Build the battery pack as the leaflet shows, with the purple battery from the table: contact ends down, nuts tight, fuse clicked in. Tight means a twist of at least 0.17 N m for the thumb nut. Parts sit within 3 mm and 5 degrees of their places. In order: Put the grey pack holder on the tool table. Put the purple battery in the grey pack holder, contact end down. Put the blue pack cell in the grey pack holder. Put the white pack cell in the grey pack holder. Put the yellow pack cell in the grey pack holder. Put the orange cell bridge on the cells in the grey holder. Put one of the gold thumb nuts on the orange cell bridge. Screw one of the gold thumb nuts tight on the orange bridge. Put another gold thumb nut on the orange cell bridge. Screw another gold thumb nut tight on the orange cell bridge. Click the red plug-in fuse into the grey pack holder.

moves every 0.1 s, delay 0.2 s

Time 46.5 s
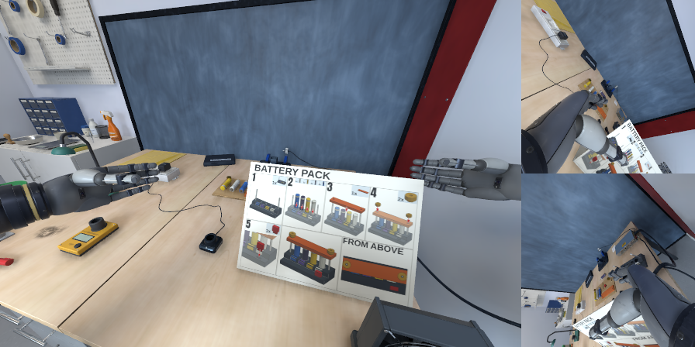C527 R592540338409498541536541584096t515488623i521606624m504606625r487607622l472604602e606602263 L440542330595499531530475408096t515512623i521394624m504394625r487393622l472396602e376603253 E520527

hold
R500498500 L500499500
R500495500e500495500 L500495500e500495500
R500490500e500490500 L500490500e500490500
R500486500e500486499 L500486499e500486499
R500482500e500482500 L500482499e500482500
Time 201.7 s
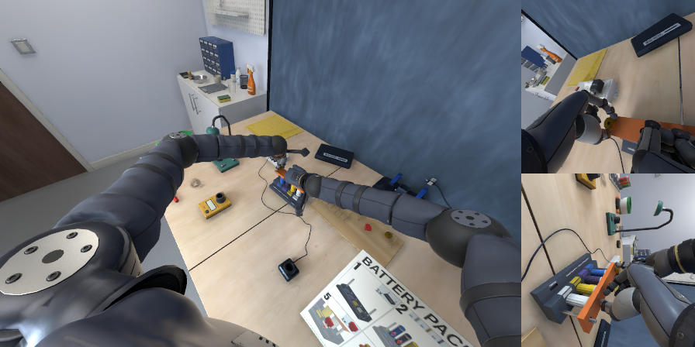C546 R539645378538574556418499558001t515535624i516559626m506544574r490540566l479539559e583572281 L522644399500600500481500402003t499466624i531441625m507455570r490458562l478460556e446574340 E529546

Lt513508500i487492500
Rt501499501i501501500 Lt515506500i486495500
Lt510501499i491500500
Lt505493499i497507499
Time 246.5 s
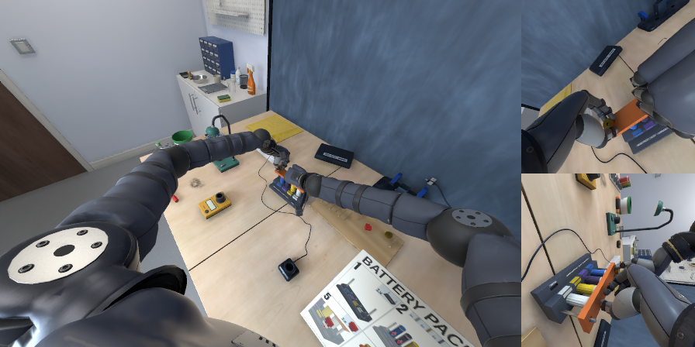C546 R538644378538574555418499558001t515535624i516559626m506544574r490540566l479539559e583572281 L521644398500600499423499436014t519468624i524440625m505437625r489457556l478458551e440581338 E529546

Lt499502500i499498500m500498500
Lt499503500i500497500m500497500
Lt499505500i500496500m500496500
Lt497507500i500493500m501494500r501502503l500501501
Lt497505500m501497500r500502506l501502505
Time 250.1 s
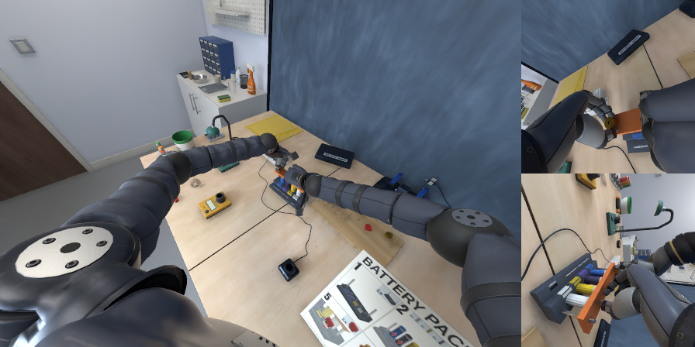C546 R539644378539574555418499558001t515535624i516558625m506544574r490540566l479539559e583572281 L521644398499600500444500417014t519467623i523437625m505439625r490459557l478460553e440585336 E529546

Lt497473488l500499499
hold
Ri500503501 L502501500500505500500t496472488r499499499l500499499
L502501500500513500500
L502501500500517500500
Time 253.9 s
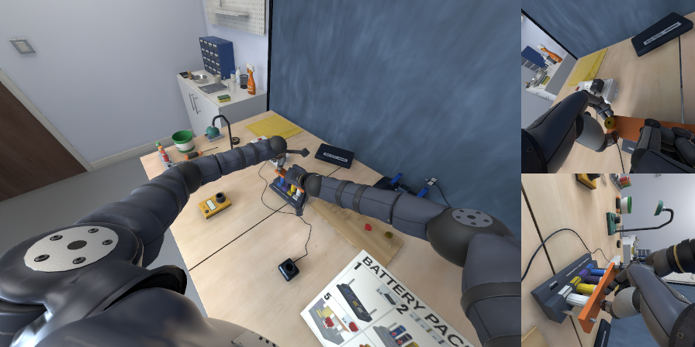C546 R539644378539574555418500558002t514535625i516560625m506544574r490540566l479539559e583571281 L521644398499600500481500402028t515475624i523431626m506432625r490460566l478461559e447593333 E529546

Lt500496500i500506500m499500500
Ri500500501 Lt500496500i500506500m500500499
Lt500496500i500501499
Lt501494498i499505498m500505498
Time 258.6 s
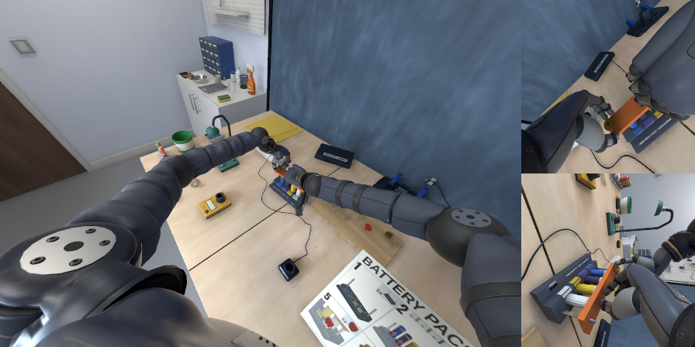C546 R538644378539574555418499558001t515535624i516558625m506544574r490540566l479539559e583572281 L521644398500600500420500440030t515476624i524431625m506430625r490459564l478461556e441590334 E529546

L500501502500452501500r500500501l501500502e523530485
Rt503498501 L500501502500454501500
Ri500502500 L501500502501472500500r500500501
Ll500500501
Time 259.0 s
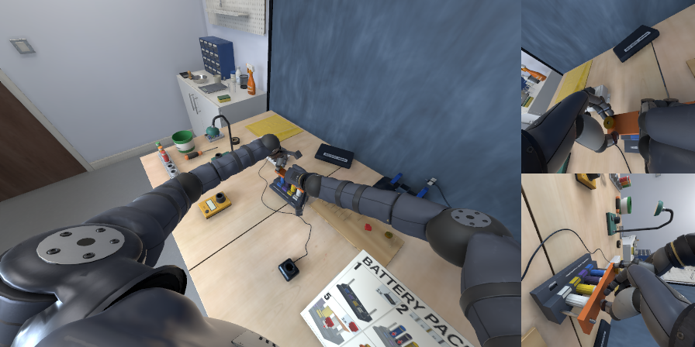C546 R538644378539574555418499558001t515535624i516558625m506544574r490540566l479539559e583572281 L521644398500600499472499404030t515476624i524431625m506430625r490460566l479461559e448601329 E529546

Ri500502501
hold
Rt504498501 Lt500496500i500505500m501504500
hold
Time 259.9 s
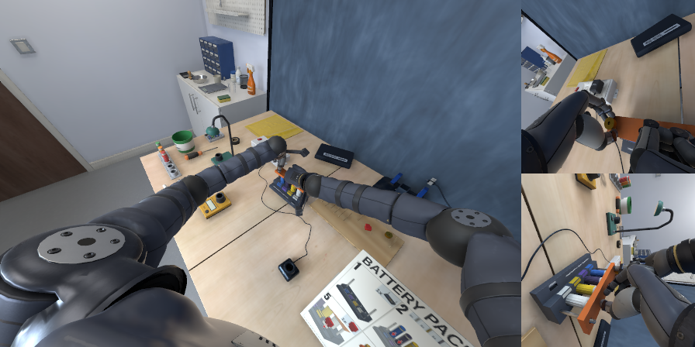C546 R538644378539574555418499558001t514535624i516558625m506544574r490540566l479539559e583572281 L521644399500600500480500402020t515471624i525437626m507435626r490460566l478461559e450601328 E529546

Lt501487497i498510497m499509497r500500498l501500499
Rt504497501 Lt502476491i498516494m499514494r500500497l501500497
Lt503471488i497519493m499516493
L500501501500502501500r500500497l501500497
L499501501499509501500t502472488m500516493r500500497
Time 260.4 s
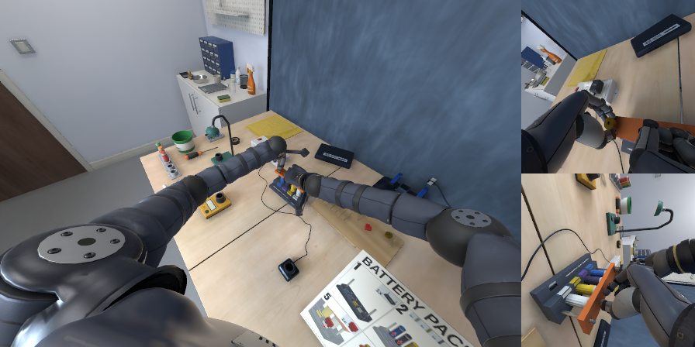C546 R538644378538574555418499558001t514535624i516558626m506544574r490540566l479539559e583572281 L521644398500600500480500402015t516468623i525439625m506437625r490460564l479461557e450602328 E529546

L499501501499515501500m500517493l500500498
Ri500504501 L499501501500518500500r500500497l500500498
L499501501500519500500
L500501500499519500500t498472488m500515493r500499497l500499498
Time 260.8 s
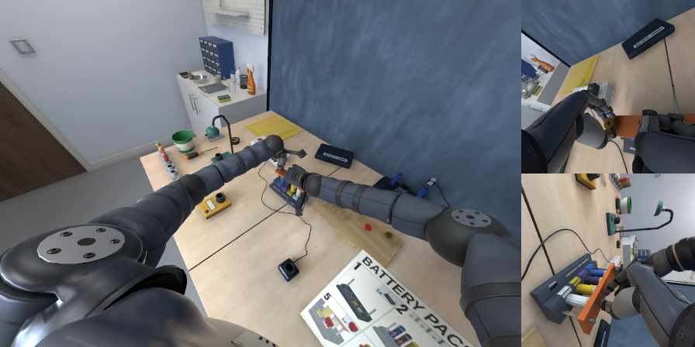C546 R538644378539574555418499558001t514535624i516558625m506544574r490540566l479539559e583572281 L521644398499600500462500407013t519467624i525440625m506438625r490460561l479461554e447600329 E529546

L500501500499517500500
Lt495472488r500499498l500499498
hold
L501501500500501500500
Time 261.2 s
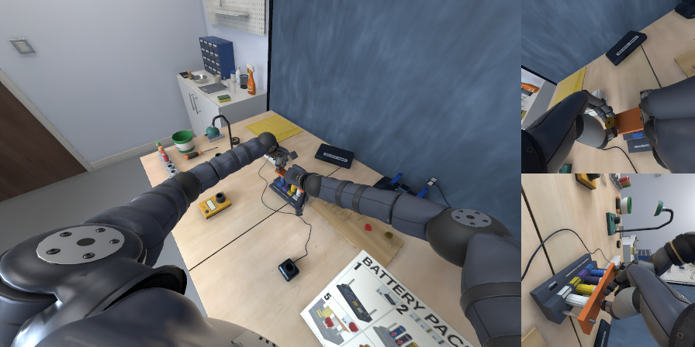C546 R539644378539574555418500558001t514535625i516558625m506544574r490540566l479539559e583572281 L521644399499600500444499417014t521467624i525439626m506439625r490459557l478459552e445599329 E529546

Ri500505501 Lt494472488i496518493r500499499l500499499
Rt504497500 L501501499500503500500
L501502499500510500500
L502502499499517500500t493472488m499513494r500499499
R501507499 L502501499499519500500
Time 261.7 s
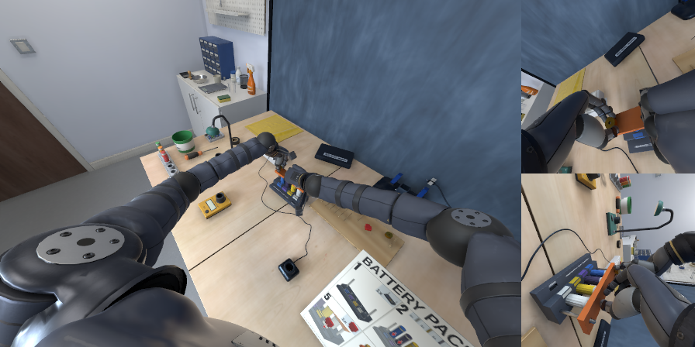C546 R538644378539574555418499558001t515535624i516558625m506544574r490540566l479539559e583572281 L521644399499600500441500419014t520467624i525439626m506439625r490458556l478458551e444599329 E529546

L502501499499517500500
Rt504498501 L501501500500511500500
hold
L501501500
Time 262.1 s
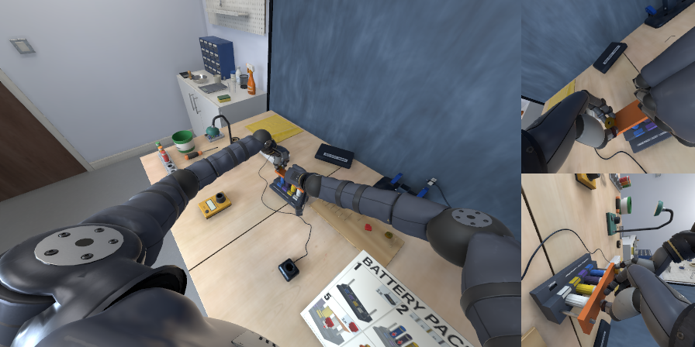C546 R538644378539574555418499558002t515534624i516559625m506544574r490540566l479539559e583572281 L521644399499600500424499435013t518467624i524439626m505439625r490457556l478458551e444597330 E529546

hold
Rt504498501 Lt494472488m501513494
L501501500499503500500
L501501500499510500500
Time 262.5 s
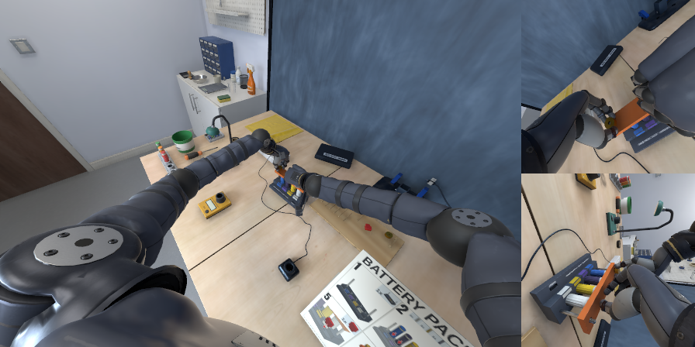C546 R538644378539574555418500558002t515535624i516560626m506544574r490540566l479539559e583572281 L521644399499600500423500436013t518467624i525439626m505439625r490457556l478458551e444597330 E529546

L501501500500514500500
L501501500500509500500
Rt504498501i500502500
Lt494472487
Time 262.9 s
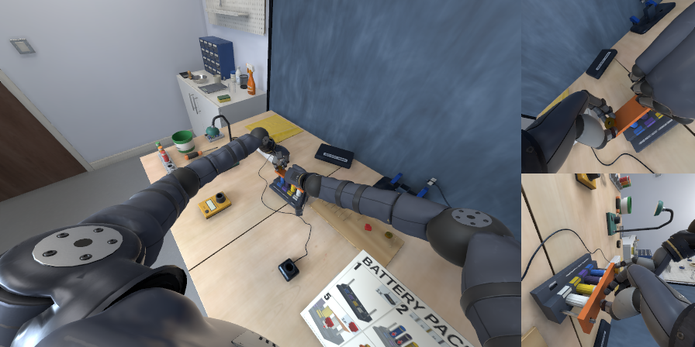C546 R538644378539574555418500558002t515535624i516560626m506544574r490540566l479539559e583571281 L521644399499600500415500447013t516468624i525439626m505439625r490457556l478458551e445596331 E529546

hold
Rt504498501
Ri500501501 Lt497481493i498512496m500509496
L501501500t500495499i499502499m500502499
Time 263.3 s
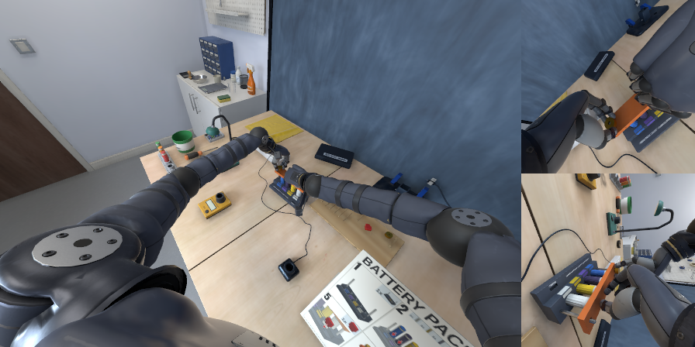C546 R538644377539574555418500558002t514535624i516560625m506544574r490540566l479539559e583571281 L521644398500600500415500447014t514468624i525440626m505439625r490457556l478458551e445596331 E529546

Lt502501500i500498500m500499500
Ri500501501 Lt501502500i500497500m500498500
Lt501503500i500497500m500497500
Lt500505500i500494500m500495500r500500501l500500501
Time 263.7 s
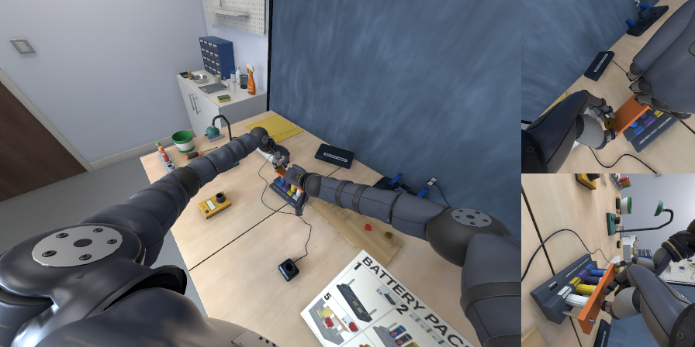C546 R538644378539574555418500558002t514534625i516559626m506544574r490540566l479539559e583572281 L521644398499600500415500447017t515470624i525437626m505437625r490457556l478458551e445596331 E529546

Lt500506500i499494500m501494500r500500503l500501504
Ri500501500 Lt500504500m502495500r500501504l501503504
Rt505499500 Lm501499500r500502506l500501504
Lr500501504l500500502
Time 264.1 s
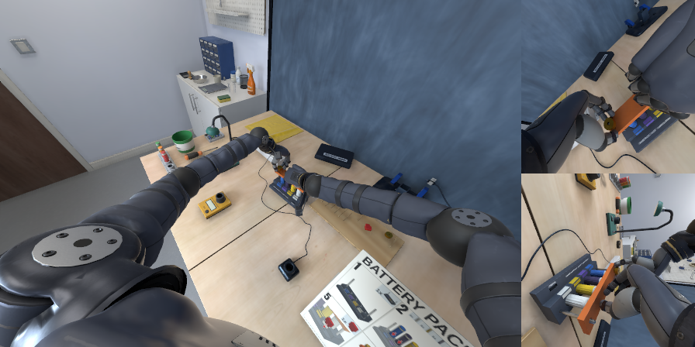C546 R538644378538574556418499558002t514534625i516559626m506544574r490540566l479539559e583572281 L521644398499600500415499448029t515475624i524431626m505431625r490457558l478459553e445596331 E529546

L500501501500495500500m500501500r499499503l500500502
R501507499t505500500 L501501501500478500500r500500502e502515491
Ri500501499 L501502501500461501500r500500502l501500502e508523486
L500502501500452501500
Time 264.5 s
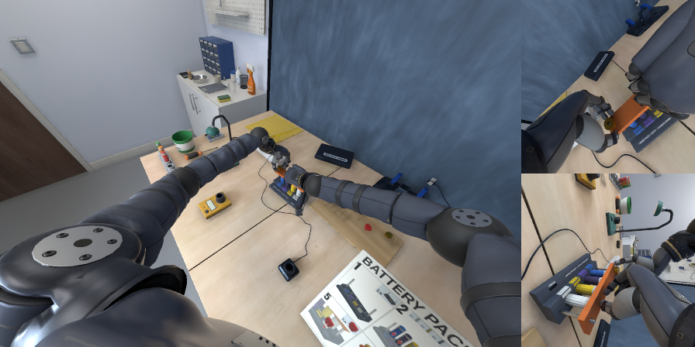C546 R538644378538574556418499558002t514534624i516559626m506544574r490540566l479539559e583572281 L521644398499600500419499442030t515476624i524430626m506431625r490458563l478460556e445599330 E529546

L500500501501449500500r500500502l500500502
L501500501501462500500r500501501
Ri500499500 Lr500501501
R501507500 L500501501500496501500l501501501
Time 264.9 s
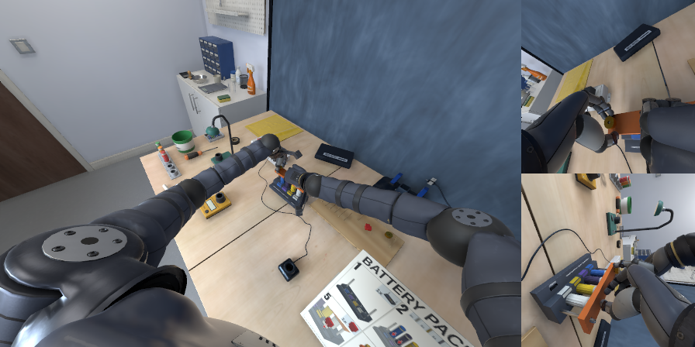C546 R538644378539574555418500558002t514535624i516561625m506544574r490540566l479539559e583571281 L521644398500600500477500403030t515476624i524430626m506431625r490459566l478460559e452605326 E529546

Ri500498500 L500501501
hold
Rt505500501
Ri500498500
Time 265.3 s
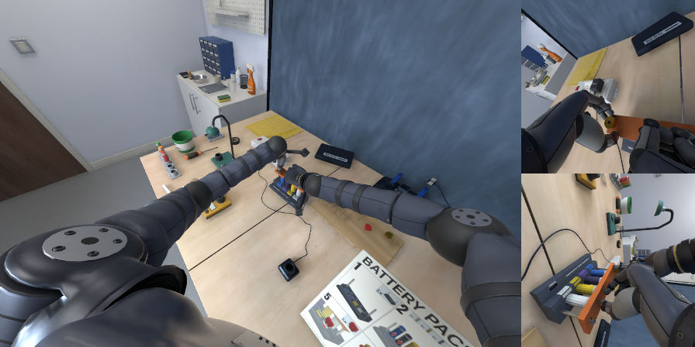C546 R538644378539574555418500558002t514534624i516560625m506544574r490540566l479539559e583571281 L521644398499600500481500402030t515476624i524430626m506431625r490460566l479461560e453605326 E529546

R501508499
L501501501500501499500
L502501501
Ri500498500
hold
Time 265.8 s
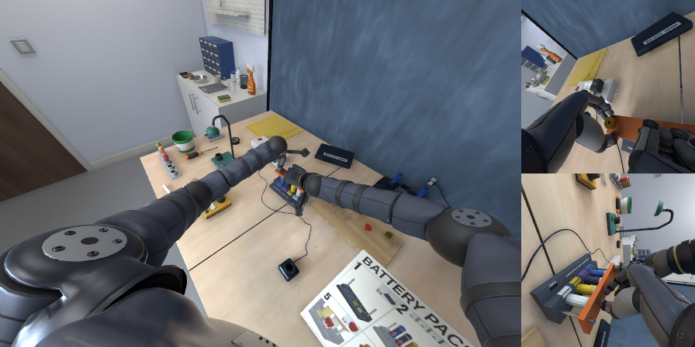C546 R538644378539574555418500558002t514535625i516560626m506544574r490540566l479539559e583572281 L521644398500600500480500402030t515476624i524430626m506431625r490460566l479461560e453605326 E529546

L501501502
Rt505500500i500498500
hold
Ri500498499
Li500503500m500501500
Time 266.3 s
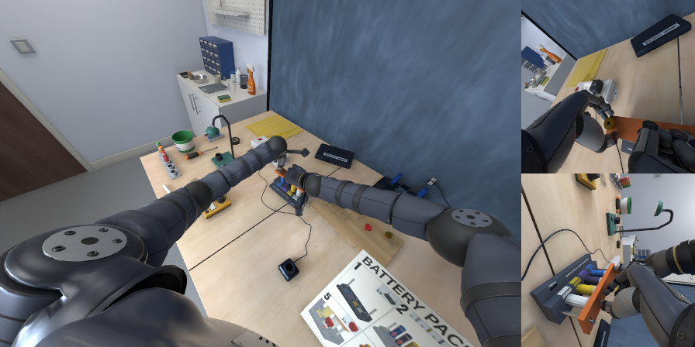C546 R538644378538574556418499557002t514534625i516559626m506544574r490540566l479539559e583572281 L522644398500600500480500402030t515476624i524430626m506431625r490460566l479461560e453605326 E529546

Lt500497501i500506500m500505500
Rt505501499 Li500506500
Lt500496500i500506500m500505500
Lt500495500i500506500m500499500
Ri501498499 Lt500495500i500506500m500499500
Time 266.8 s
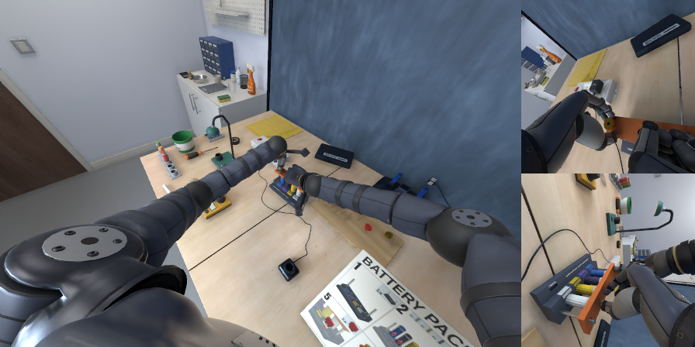C546 R538644378539574556418499558002t514534624i516559626m506544574r490540566l479539559e583572281 L522644398500600500480500402022t515473625i524437626m506434626r490460566l479461560e453605326 E529546

Lt500495500i500502500
Lt500498499i499504499m500502499
Lt501486495i498510496m500508497r500500498l500499498
Ri501497499 Lt503475490i497516494m500513495r500500497l500500497
Rt505501501 Lt502478492i497513495m500511496r500500497l501500497
R501507499 L500500500500505500500r500500497l501499497
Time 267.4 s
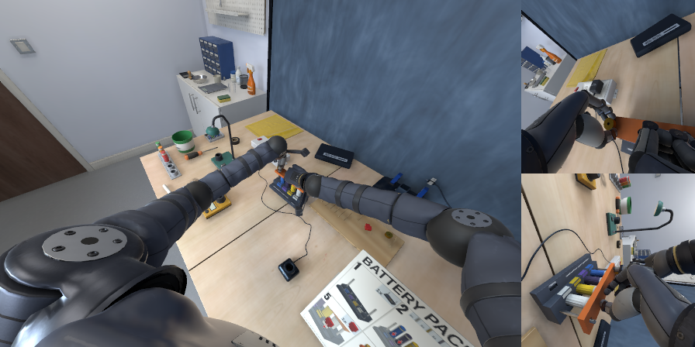C546 R538644378539574556418499558002t515534624i516560625m506544574r490540566l479539559e583572281 L522644398500600500480500402016t515469624i524441626m506435625r490460565l479461559e453605326 E529546

L500500500500512500500r500500497l501499497
L500500501500517500500t503477492i498514495m499511496r500500497
L500500501500519500500t503474490i497516494m499512495r500500497l500500498
Ri500498500 L500500500500519500500t501478492i498514495m499510496l500500498
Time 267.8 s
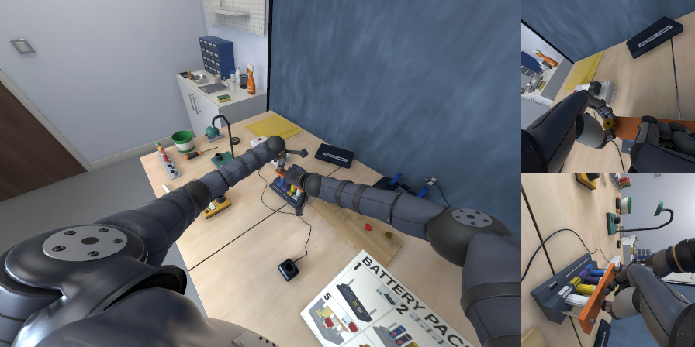C546 R538644377539574555418500558001t514535624i516559625m506544574r490540566l479539559e583571281 L522644398500600500469500405015t516468624i524441626m507436625r490460561l479460555e450604326 E529546

L501500501500518500500t499479492m500509497r500499497l500500498
Rt506501500 L501500501500513500500t498476491i497516494m500510496l500499498
Ri500499500 Lt498473488i496517493m500511495
Lt498471487m500512495r499499499
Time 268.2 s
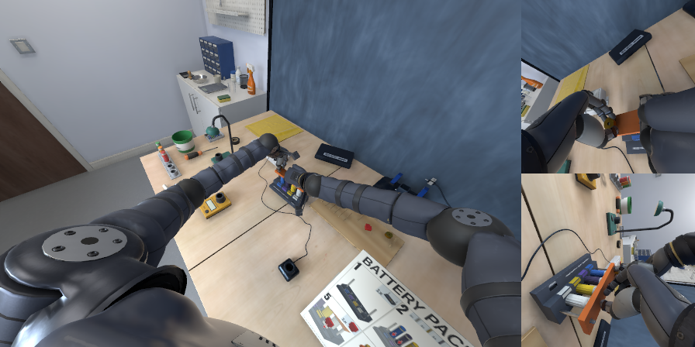C546 R538644377539574555418500558001t514535625i516558625m506544574r490540566l479539559e583571281 L522644398500600500445500416013t519467624i525441626m506437625r490459558l479460552e447603327 E529546

Ll500499499
Ri500500501 Lt497472487r499499499
Lm500512494r500498499
L500500502500501500500
Ri500501500 L500500502500507500500
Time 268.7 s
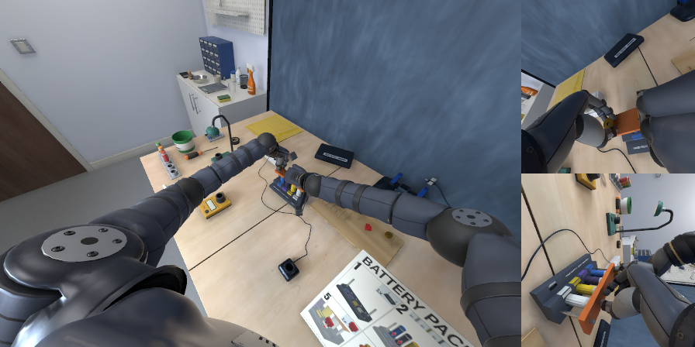C546 R538644378539574556418499557001t514535625i516557626m506544574r490540566l479539559e583571281 L522644398500600500443500418012t519466624i525442625m506437625r490458556l478458551e447603327 E529546

R502507500 L500500502500514500500t497473488m500513494
Ri500501500 L500500502500518500500
Rt505500500i500501500 L500500502500518500500
L500500502500512500500t495473488
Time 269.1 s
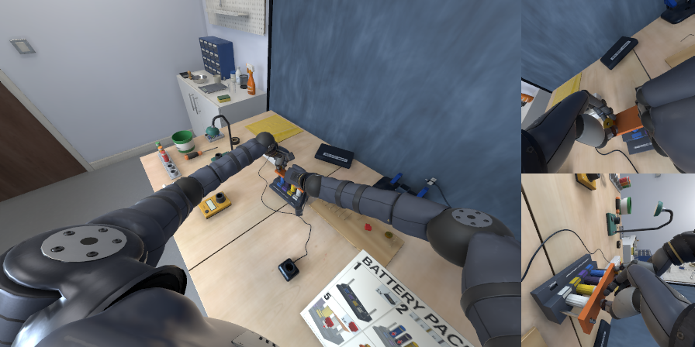C546 R538644377538574555418499558000t515536624i516558626m506544574r490540566l479539559e583571281 L522644398500600500430500429011t519466623i524443625m506437624r490457556l478458550e446601328 E529546

Ri500501500
Rt505499500i500501500 Lt493473488
R501507500
hold
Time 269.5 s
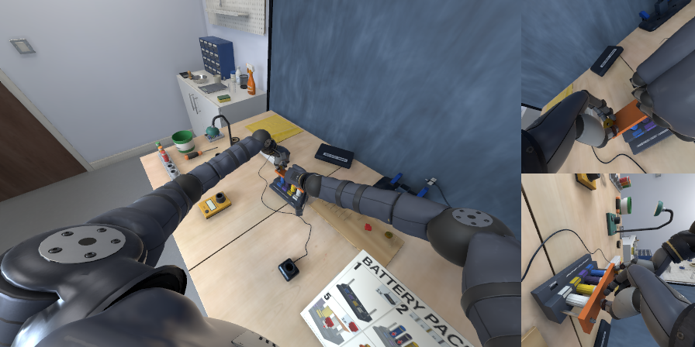C546 R538644378539574555418500558000t515536624i516558626m506544574r490540566l479539559e583571281 L522644398500600501423500436010t520466623i524443625m506437624r490457556l478458550e446601329 E529546

Ri500501500 Lt492473488i497514494m500512495
Rt505499501i500502500 Lt496481493i498510496m500509497
Lt498494498i499503499m500503499
Rt505498501 Lt500501500i499499500m500499500
Lt500502500i500497500m500498500
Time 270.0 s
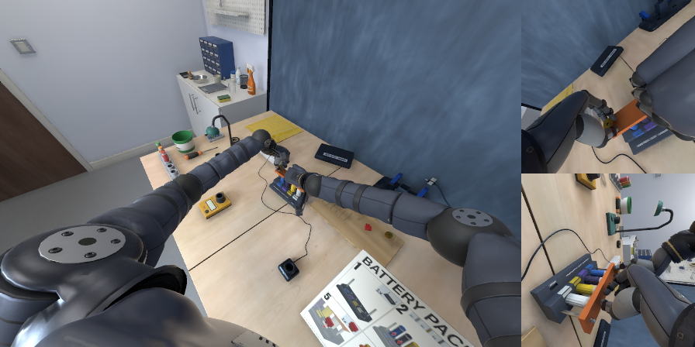C546 R539644378539574555418500558000t514536624i516559625m506544574r490540566l479539559e583571281 L522644398500600501423500436011t520466624i525443625m505437625r490457556l478458550e446601329 E529546

Lt499503500i500497500m500496500
Rt505497501 Lt499504500i500495500m500495500
Lt496509500i501487500m501492500r500501502l500501503
Lt495508500i499489500m501495500r500502506l501503504
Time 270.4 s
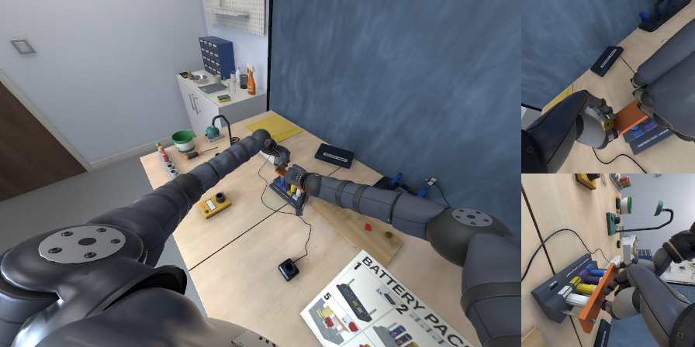C546 R538644377539574555418500558001t514536624i516559625m506544574r490540566l479539559e583571281 L522644398500600501423501436019t520470624i525439625m505433625r490457556l478458550e446600329 E529546

R501507500i500501501 Lt496505500i499493500m501499500r500502504l500501505
Rt505496501 Li499499500r500502506l500501503
Lr500501505
Ll500500502
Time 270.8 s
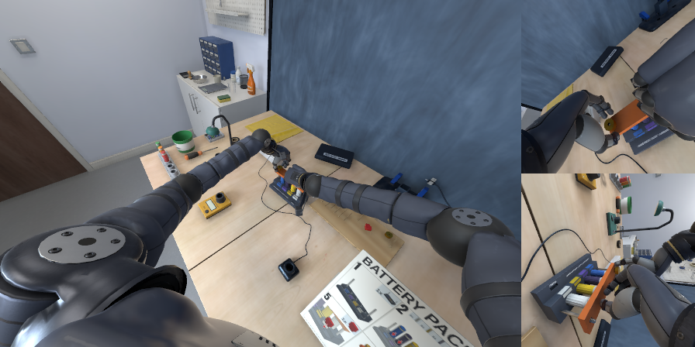C546 R538644378539574555418500558001t515535624i516558625m506544574r490540566l479539559e583571281 L522644399500600501423500436034t516478624i524428625m506429625r490459561l478460555e446600329 E529546

Lr500500502
Lr500500501
Ll501500502
Ri500503501 L500501500499496500500m500499500l501501502
L500501500499480500500t500495500i500502500m500501500
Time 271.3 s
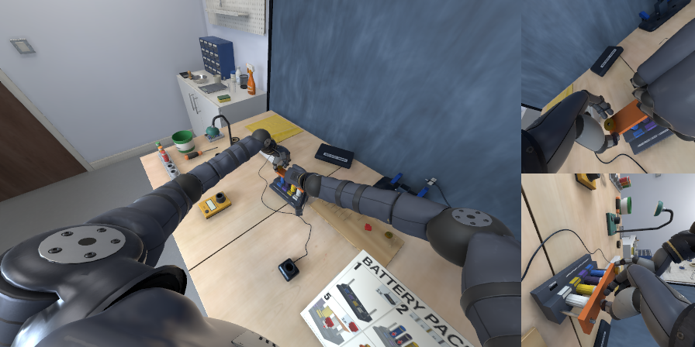C546 R538644378539574555418500558001t515535624i516558625m506544574r490540566l479539559e583571281 L522644398500600501423500436034t516478624i524429625m506429625r490460566l478460558e446600329 E529546

L501501501500463500500t499498500
L502501501500455500500t500494499i500503499m500503499r500500499
L502501501500458500500t500501500i500499500m500499500r500500501
L501501501501474500500t500496499i500502500m500501500r500500499
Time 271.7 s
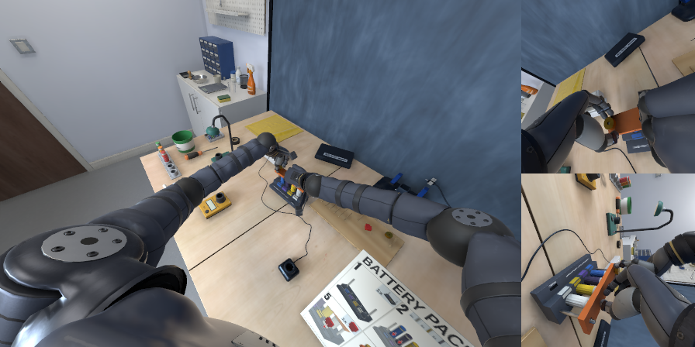C546 R538644378539574555418500558001t515535624i516558625m506544574r490540566l479539559e583571281 L522644398500600500459500409029t515475624i524431625m506430624r490460566l479461559e449604326 E529546

Ri499504500 L500501501t500491499i499504500m500503500r500500497l500500498
L499501502500498501500t501490498i499505499m500505499l501500497
Lt500505501i500498500m500499501r500500501l500500501
Ri500503501 Lt499509502l500500502
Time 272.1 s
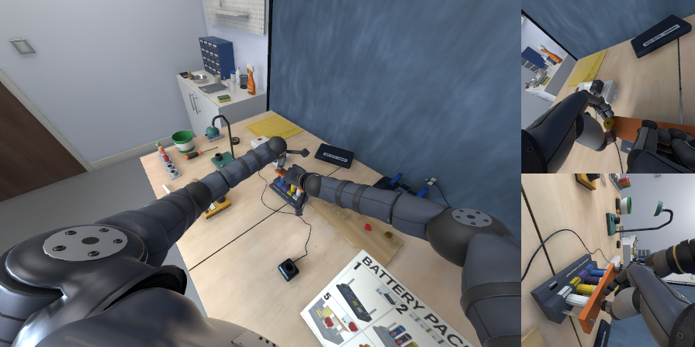C546 R538644378539574555418500558001t514535624i516559625m506544574r490540566l479539559e583571281 L522644398500600501481501402020t516468623i523434625m506433624r490460563l479461557e453605325 E529546

L501501501t499509502i501496501
Ri500502501 Lt500501500m500500501
Lt500493500i500504500m500505500
Li500505500
Li500505500m500506500
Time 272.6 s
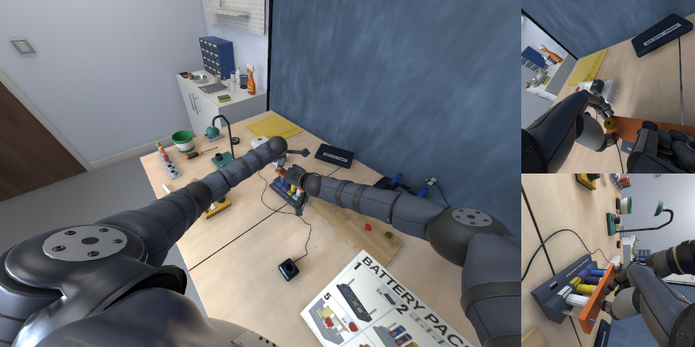C546 R538644378539574555418500558002t514535624i516559625m506544574r490540566l479539559e583571281 L522644398500600501481501402030t515476625i524430625m506431626r490460566l479461559e453605326 E529546

Ri500502501 Lt500495500i500505500m500500499
Lt500495500i500505500m500500499
Lt500499499i500501500m500503499
Lt501487495i499506498m500510497r500500499l500500499
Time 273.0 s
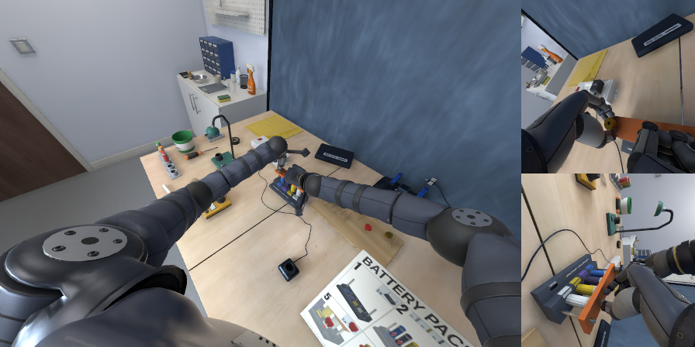C546 R538644377539574555418500558002t514535624i516559626m506544574r490540566l479539559e583571281 L522644398500600501481501402019t515469625i524436626m506433626r490460566l479461559e453605326 E529546

Lt503478491i498510496m499514495r500500497l501500497
L501501501500505500500t503477492i498511496
L501501501500513500500m499513495r500500497l501499497
L500501501499517500500t503478492r500500497l501499497
L501501501499518500500
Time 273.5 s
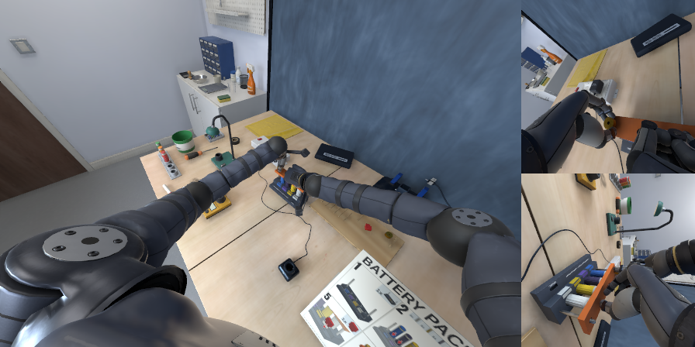C546 R538644378538574555418499557002t515534624i516559626m506544574r490540566l479539559e583571281 L522644398500600501476501403015t515467624i524439625m506435625r490460563l479461557e451605326 E529546

L501501501500519500500t500478491r500500497l500500498
Rt504498501 L501500500500519499500
Ri500502500 L501500500500514499500t498475490i498512496m501513495r500499497l500500498
Lt498473488i498513495m500515493l500499498
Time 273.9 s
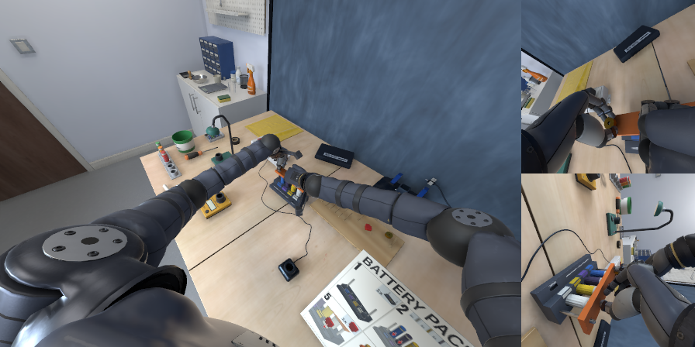C546 R538644377539574555418500558002t514534624i516559626m506544574r490540566l479539559e583571281 L522644398500600500447500415014t518466624i524438625m505436625r491460559l479460553e447603327 E529546

Lt497471487i497514494m500516493
Li497514495r499499499l500499499
Ll500499499
L501500501500505500500t497471487r499499499
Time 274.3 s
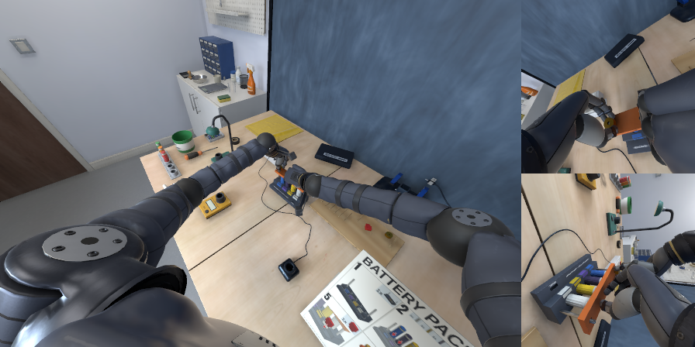C546 R538644377539574555418500558002t514535624i516559625m506544574r490540566l479539559e583571281 L522644398500600501443501418013t518466624i523439625m505437625r490459557l479459552e447603327 E529546

L501501501500512500500
Rt505498501 L501501501500517500500
L501500501499519500500t495471487m500514494r500498499
R501508500 L501500501499514500500
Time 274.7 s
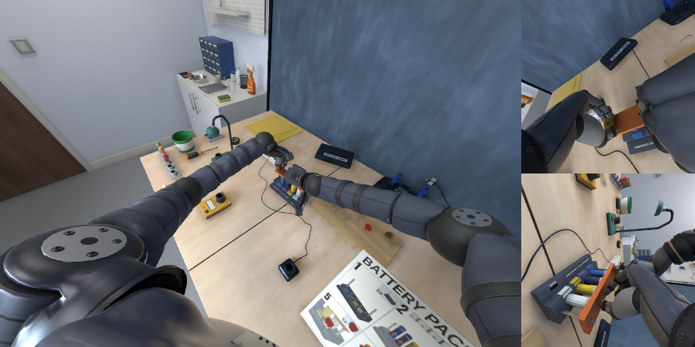C546 R538644378539574555418500558002t514535624i516559625m506544574r490540566l479539559e583571281 L522644398500600501432501427013t519466624i523438625m505437625r490458556l478459551e446602328 E529546

L501501501500507500500
Lt492472487i499513495
Ri500501501
hold
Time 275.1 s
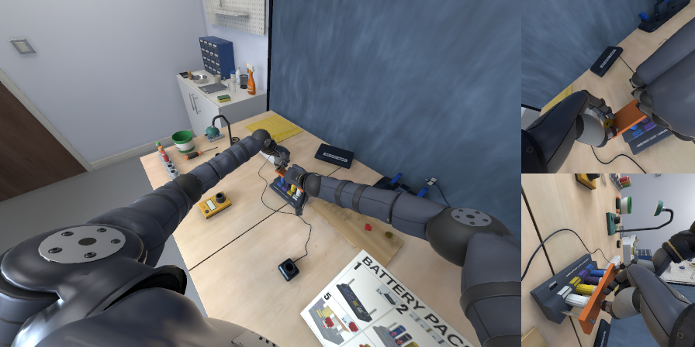C546 R538644378539574555418500558002t514535625i516559625m506544574r490540566l479539559e583571282 L522644398500600500423501437011t519465624i523441624m504437625r490457555l478458551e446601329 E529546

Lt491472487i498509496m501515493
Rt505499500
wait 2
Lt490472487
hold
Ri500501500 Lt496482493i499506498m501510496
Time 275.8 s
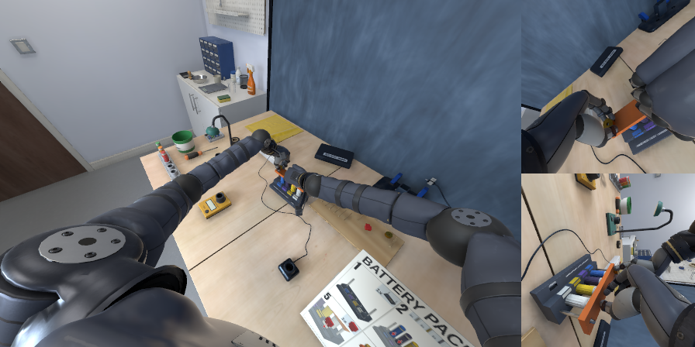C546 R538644378538574556418499557002t514534624i516559626m506544574r490540566l479539559e583572282 L522644398500600500423501436011t518465624i523442624m505437625r490457555l478458551e446601329 E529546

Lt498496499i500501500m500503499
Ri500501500 Lt501501500i500499500m500499500
Lt500502500i500498500m500498500
Rt505500501i500501500 Lt499503500i500497500m500497500
